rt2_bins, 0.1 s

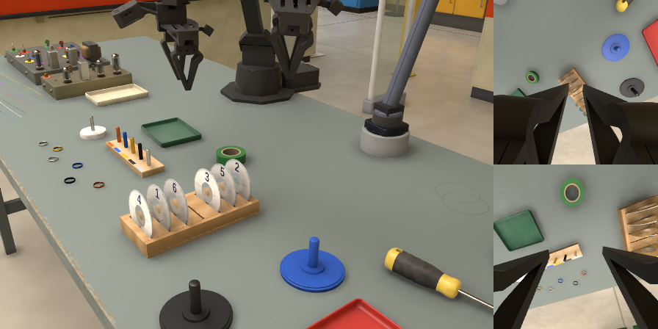R 417 -106 184, 1 -1 -100, 14 99 0, 66. L 363 178 267, -4 -18 -98, 52 84 -17, 17. Camera 708 737 444, -40 -80 -44, -89 45 0

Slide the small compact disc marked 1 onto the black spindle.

0 130 126 128 128 128 127 0 145 122 118 120 121 109 188
